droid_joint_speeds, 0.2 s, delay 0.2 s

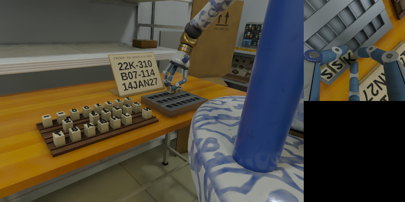R joints 5 59 26 75 1 58 -52, 562 189 69, -22 35 -91, 49 85 20, 25, tips 0 -23 146, 13 8 143, -21 11 147. Torso joints 519. Base. Camera -266 293 315, 93 -3 -37, -2 -100 5

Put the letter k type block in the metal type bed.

[-0.01, 0.03, 0.00, -0.02, 0.00, -0.02, 0.00, 0.93, 0.000, 0.000, 0.000, 0.000, 0.000, 0.000, 0.000, 0.000, 0.000, 0.000, 0.000, 0.000, 0.00]
